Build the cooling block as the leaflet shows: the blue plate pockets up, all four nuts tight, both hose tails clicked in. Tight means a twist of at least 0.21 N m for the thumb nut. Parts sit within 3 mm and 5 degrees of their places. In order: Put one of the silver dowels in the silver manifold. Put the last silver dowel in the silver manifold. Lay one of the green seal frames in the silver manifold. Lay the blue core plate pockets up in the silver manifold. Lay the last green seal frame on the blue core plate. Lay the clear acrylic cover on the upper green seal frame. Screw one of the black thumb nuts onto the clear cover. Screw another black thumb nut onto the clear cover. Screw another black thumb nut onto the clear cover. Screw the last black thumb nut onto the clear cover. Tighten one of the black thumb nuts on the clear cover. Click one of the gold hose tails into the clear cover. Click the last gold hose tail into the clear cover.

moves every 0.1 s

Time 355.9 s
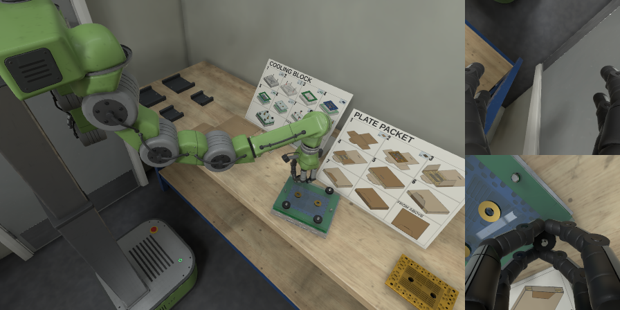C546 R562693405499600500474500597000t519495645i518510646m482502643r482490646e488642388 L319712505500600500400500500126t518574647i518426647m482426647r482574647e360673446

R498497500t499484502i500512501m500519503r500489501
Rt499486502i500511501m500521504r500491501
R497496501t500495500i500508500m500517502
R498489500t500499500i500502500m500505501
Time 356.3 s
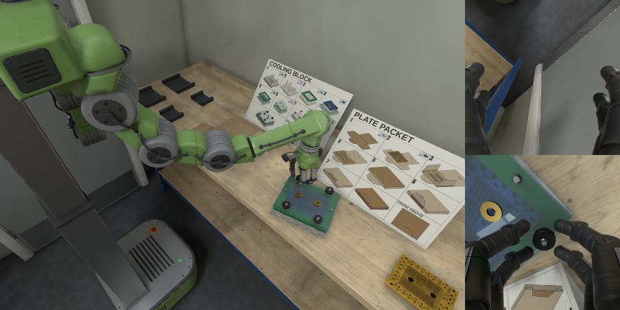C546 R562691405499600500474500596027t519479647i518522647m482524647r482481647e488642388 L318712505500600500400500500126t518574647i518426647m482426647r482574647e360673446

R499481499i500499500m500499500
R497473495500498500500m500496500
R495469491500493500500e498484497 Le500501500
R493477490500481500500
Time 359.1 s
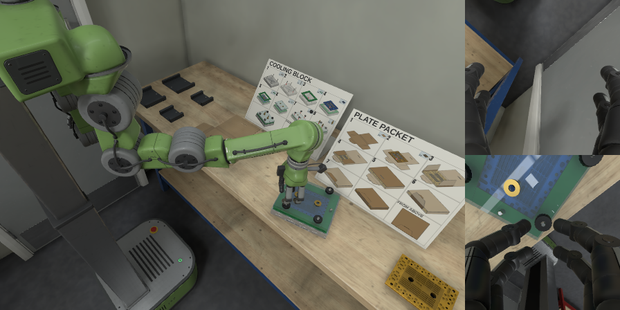C546 R545679376499600500510500400024t519480647i518520647m482520647r482480647e470629375 L319712506500600500400500500126t518574647i518426647m482426647r482574647e360674446

R498509498500495500500
R498506499
hold
hold
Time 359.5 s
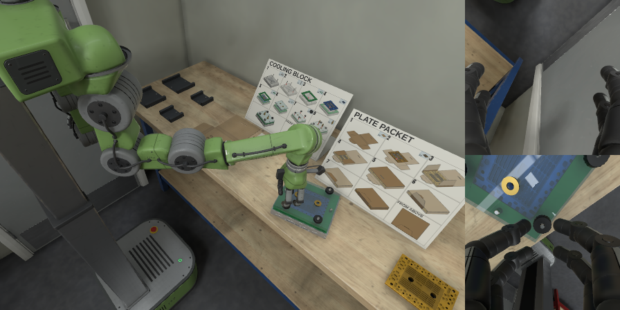C546 R545682376499600500512500401024t519480647i518520647m482520647r482480647e469630375 L319712505500600500400500500126t518574647i518426647m482426647r482574647e360674446

R500511499
R501522499500501499500
R501523500
R500517500
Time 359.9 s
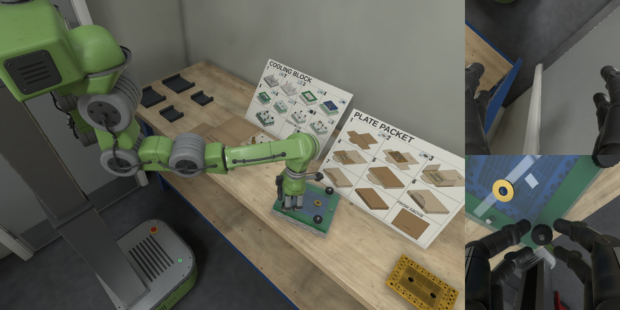C546 R546690376499600500511500401024t519480647i518520647m482520647r482480647e469634375 L319712505500600500400500500126t518574647i518426647m482426647r482574647e360674446

R500511500499500499500
R499506500
hold
hold
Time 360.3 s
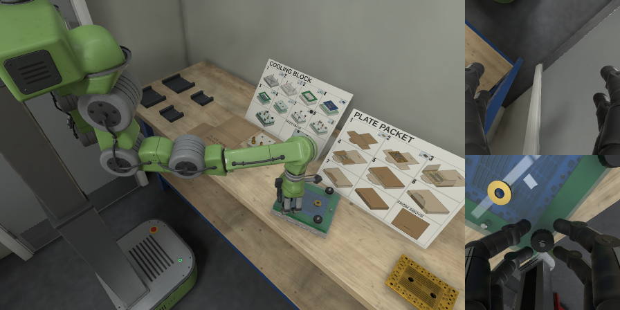C546 R546692376500600499512499401024t519480647i518520647m482520647r482480647e469635376 L319712506500600500400500500126t518574647i518426647m482426647r482574647e360674446

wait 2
Rt500505500i500495500m500494500r500505500
hold
Rt500505500i500495500r500505500
Rt500505500i500494500m500494500r500505500
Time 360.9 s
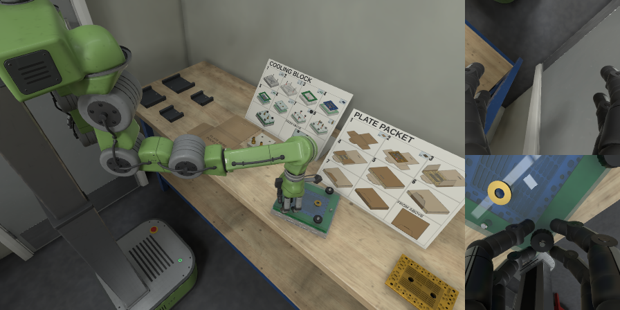C546 R546692376500600499512499401015t519485647i518516647m482515647r482484647e469635375 L319712505500600500400500500126t518574647i518426647m482426647r482574647e360674446

Rt500505500i500495500m500494500r500505500
Rt500505500i500494500m500494500r500505500
Rt500505500i500494500m500494500r500505500
Rt500505500i500494500m500494500r500506500
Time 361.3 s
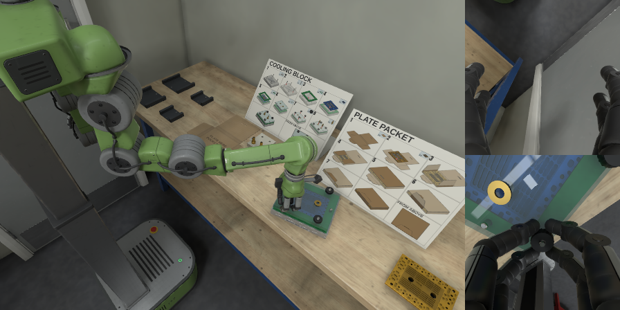C546 R546692376500600499512499401003t519491647i518510647m482510647r482489647e469635375 L319712505500600500400500500126t518574647i518426647m482426647r482574647e360674446

Rt500505500i500494499m500494499r500500499
R500500499t500503499i500495498m500493497r500506498
Rt500508495i500487493m500485492r500514493
Rt500511494i500483491m500481490r500519491
